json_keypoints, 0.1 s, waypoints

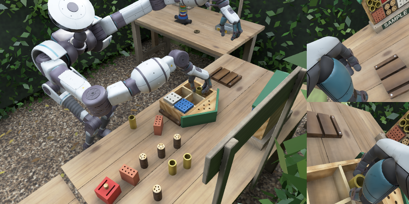R 907 94 91, 0 1 -100, 89 45 0, 26, tips 22 33 153, 31 80 155, 5 80 154. L 941 471 244, 0 0 -100, -95 30 0, 51, tips 21 -23 153, 30 -94 155, 6 -93 154. Camera 1230 -882 940, -40 62 -68, 87 49 -7
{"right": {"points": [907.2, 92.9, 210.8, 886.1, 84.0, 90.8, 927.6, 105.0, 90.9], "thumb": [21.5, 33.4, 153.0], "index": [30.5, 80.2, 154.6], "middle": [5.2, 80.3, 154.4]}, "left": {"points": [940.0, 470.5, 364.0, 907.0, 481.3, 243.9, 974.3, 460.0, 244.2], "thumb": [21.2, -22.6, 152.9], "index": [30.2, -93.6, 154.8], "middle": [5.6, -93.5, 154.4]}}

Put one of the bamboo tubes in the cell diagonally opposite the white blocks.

{"right": {"points": [906.7, 94.3, 211.0, 892.1, 87.2, 91.0, 921.5, 102.2, 91.0], "thumb": [22.2, 33.5, 152.8], "index": [30.7, 80.0, 154.5], "middle": [5.3, 80.1, 154.3]}, "left": {"points": [939.9, 470.4, 364.0, 906.8, 481.2, 243.8, 974.1, 459.9, 244.1], "thumb": [21.3, -22.2, 152.9], "index": [30.2, -93.6, 154.7], "middle": [5.6, -93.6, 154.3]}}
